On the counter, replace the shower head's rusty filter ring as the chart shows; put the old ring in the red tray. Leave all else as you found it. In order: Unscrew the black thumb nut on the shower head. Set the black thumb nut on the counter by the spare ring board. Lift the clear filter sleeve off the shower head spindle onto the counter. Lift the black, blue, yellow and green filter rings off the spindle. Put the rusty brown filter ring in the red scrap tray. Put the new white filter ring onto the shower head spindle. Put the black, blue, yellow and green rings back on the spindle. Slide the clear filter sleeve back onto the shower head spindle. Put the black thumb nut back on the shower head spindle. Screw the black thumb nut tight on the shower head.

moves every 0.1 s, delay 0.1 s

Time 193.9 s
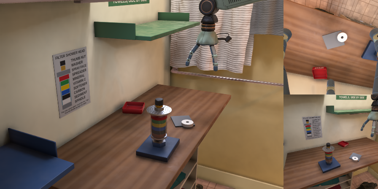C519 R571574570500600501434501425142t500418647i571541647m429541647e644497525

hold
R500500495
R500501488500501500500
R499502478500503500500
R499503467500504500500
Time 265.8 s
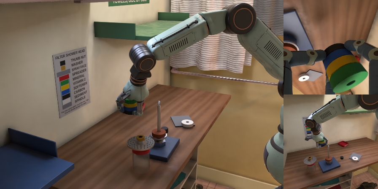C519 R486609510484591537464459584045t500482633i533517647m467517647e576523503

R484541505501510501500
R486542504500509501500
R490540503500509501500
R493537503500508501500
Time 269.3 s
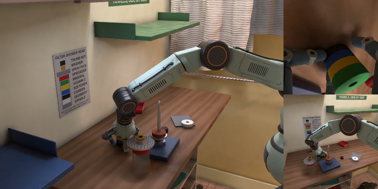C519 R478642512492592539482460590063t500483633i545524646m456524647e561548501

R503467489500499500500m500501500
R509460491500495500500
R516455493500491500500i499501500
R523455494500489500500
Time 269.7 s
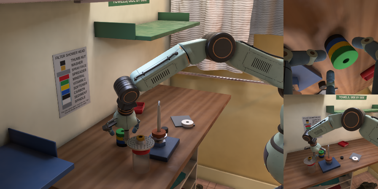C519 R480630509490591539480460589063t500483633i544525646m456525647e565540500

R529458495500489500500
R535461496500489500500
R539467495500489499500
R542476491501489499500
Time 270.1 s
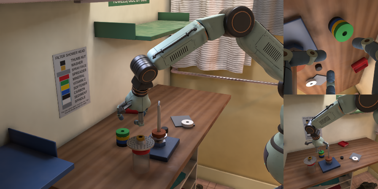C519 R495610506482591537463459584063t500483633i544526646m456525647e585515503

R542489488501489499500
R542504485500489500500
R540517484500490500500
R533526485500491499500
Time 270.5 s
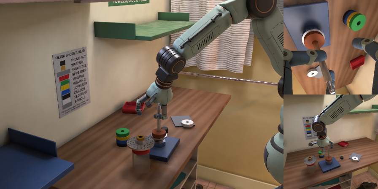C519 R513607501476591534450458576063t500483633i544526646m456525647e598504504

R526529487500491499500
R516524491500493499500
R510517494500496500500
R504509497
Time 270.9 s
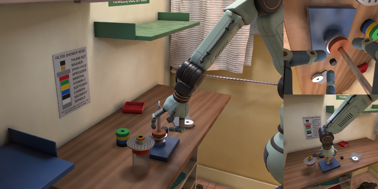C519 R522617496473591532441458569063t500483633i544526646m456525647e599504503

hold
hold
hold
R497505504500500499500
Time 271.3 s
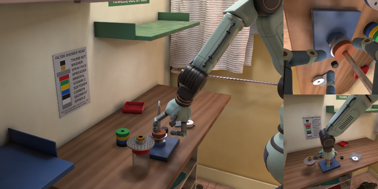C519 R523620495472591532441458569063t500483633i544526646m456525647e598504502

R494510508
R491513510
R491513511499499500500
R492511510
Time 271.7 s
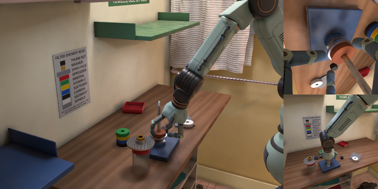C519 R520624498473591531440459569063t500483633i544526646m456525647e595506503

R493509509
R494507507
R495504506
R497502503
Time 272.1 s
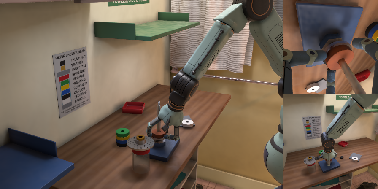C519 R517628502473591531440459568063t500483633i544526646m456525647e592509504

hold
hold
hold
Ri485491500m515492500
Ri492495504m508496504
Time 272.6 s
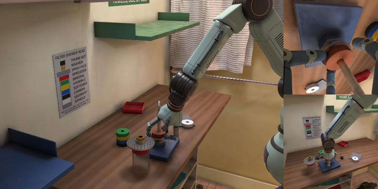C519 R517628502473591531439459568059t500482633i541524647m459523647e591509504

Ri480488496m520489496
Ri480489494m520489494
Ri480489494m520489494
Rt500501500i480490494m520490493
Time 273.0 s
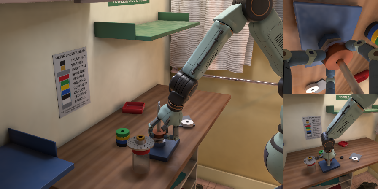C519 R517628502473591530439459568046t500482633i534519648m468517647e591509504

Rm520491493
hold
R500501500m520492493
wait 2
R500498500
R500495500
R500489500
R500483499
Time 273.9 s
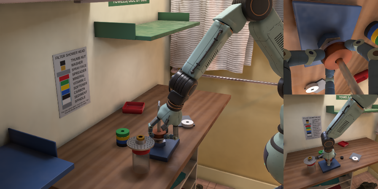C519 R517627503473591530439459569046t500480634i534516648m468515647e592508504

R501478499
R501477498i480494494
R501476498m520495493
R501476498
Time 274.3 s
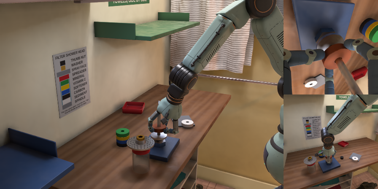C519 R517619503473591530439459568045t500480634i534515648m468514647e596505505

R501476498
R501476499
R500475498
R500475498
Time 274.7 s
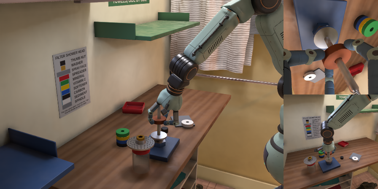C519 R517611503473591530439459568045t500480634i534515648m468514647e601502506

R501473498
R501474498
R501477498
R500480498
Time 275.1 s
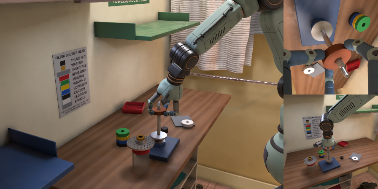C519 R517601503473591530440459568045t500480634i534515648m468514647e605500507

R501487498
R501493498
hold
hold
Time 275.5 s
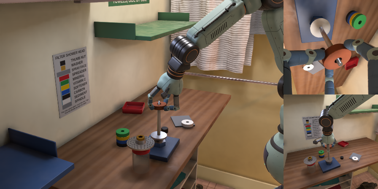C519 R517598503473591531440459568045t500480634i534515648m468514647e606500508

R501493498
R500489498
R500485498
R501483498
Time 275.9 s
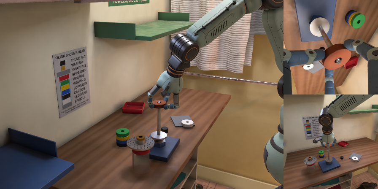C519 R517595503473591531440459569045t500480634i534515648m468514647e607499508

R501480499
R500479500500500500500
R499485507
R498495516
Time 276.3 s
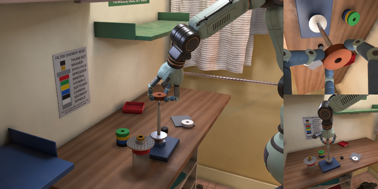C519 R517587504473591531440459568045t500480634i534515648m469514647e610498509

R497502529499501499500
R497507540498501498500
R499514547498501498500
R500521547498501499500
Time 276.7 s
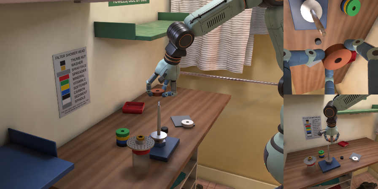C519 R516591520476593529439462570045t500480634i534515648m469514647e610498513

R500527546498501499500
R500531545498501498500
R499532543
R499533542499501499500
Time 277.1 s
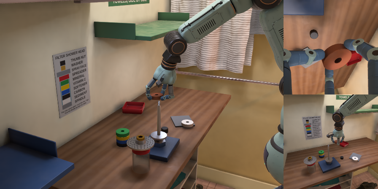C519 R515604539478594526439466572045t500480634i534515648m469514647e604501518

R497533542498501498500
R494533542498501498500
R492532542498501499500
R490530543498501499500
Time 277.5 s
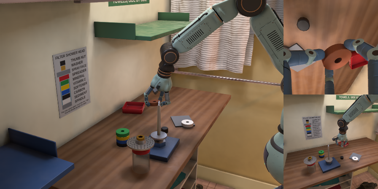C519 R513618557481596523439470574045t500480634i534515648m469514647e594509526

R486527545499500499500
R483524546499500499500
R481519546498501499500
R478515547498501499500
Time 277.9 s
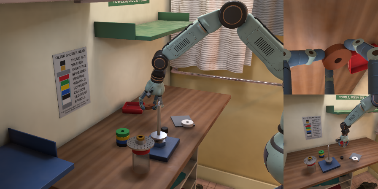C519 R506628577484597520439474575045t500480634i534515648m469514647e584521537

R475510547498501498500
R473506546
R474502542499501499500
R475499537
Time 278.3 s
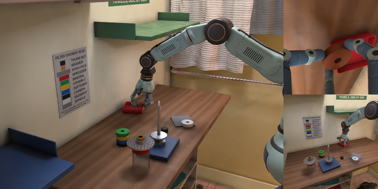C519 R497632595487598518440478577045t500480634i534515648m469514647e577534545

R480497527499500500500
R486497518
R493498509
hold
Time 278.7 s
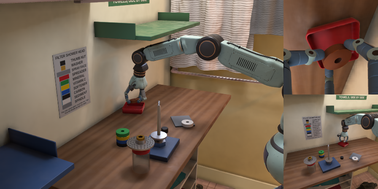C519 R489631605488598516440480577045t500480634i534515648m469514647e571553553

hold
hold
R496501502498501499500
R494503503497503498500i488496497m512497497
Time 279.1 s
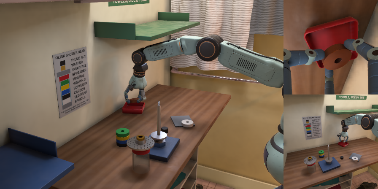C519 R489631605488598515440481578045t500480634i534515648m469514647e570555553

R495510503497502498500
R498514501498501499500
R499516500
R500516500
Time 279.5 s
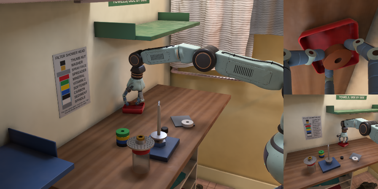C519 R487636606491599512442484580045t500480634i534516648m468514647e568566555

R500513500
R500510500
R500508500
R500507500
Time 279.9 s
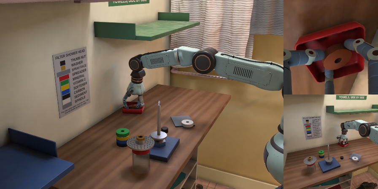C519 R487641606490599512442484580045t500480634i534516648m468514647e568567555

hold
hold
Rt500499500i503502500m497502500
Rt500501500
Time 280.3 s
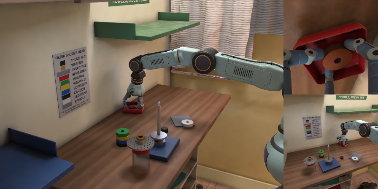C519 R487641606490599513442484580047t500479635i535516647m468514647e568567555

Rt500501500i503502500m497502500
Rt500501500i504502501m496502501
R500502500m496502501
Rm496502501
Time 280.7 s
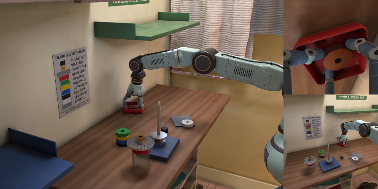C519 R487641606490599513442484580050t500480635i537517648m466516647e568567555

hold
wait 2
R500496500
R500489500
R500481500i499500499m499501500
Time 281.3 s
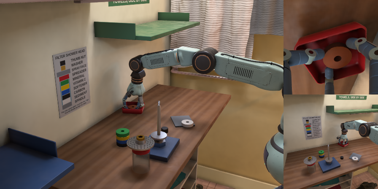C519 R487639606490599513442484580053t500480635i539518648m463517648e568567555

R500476500i499502499m501502499
R501478499i499502499m501502499
R503485496500501500500i498502499m501502499
R507495487501503500500
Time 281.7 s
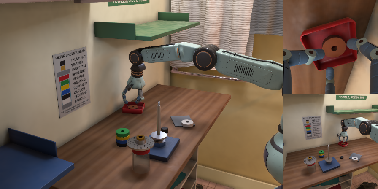C519 R488631605490599513442484580053t500480635i537520647m464519647e569561554

R513501477502504501500m500501500
R522505467503506501500
R529505461503507501500
R533504458503507502500i500501500
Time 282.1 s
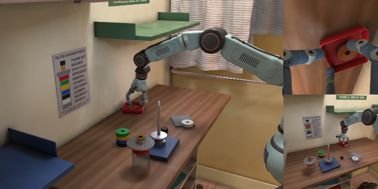C519 R496632593489598518449479584052t500480635i536520647m464520646e574538546

R536502458503508502500
R538498459503508501500
R539495460503508500500
R540492463503508500500
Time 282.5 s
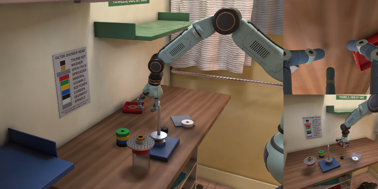C519 R512631575488596524460473588052t500480635i535521647m464520647e584520535

R541490465503508500500
R542489466504508500500
R542488467504508500500
R542488469504508500500
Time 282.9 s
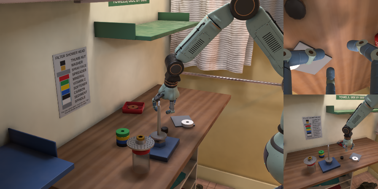C519 R530626561489594531471467590052t500480635i535521647m464520647e597507526

R542490470503508500500
R540497471503507500500
R538505473503507500500
R529516479503507500500
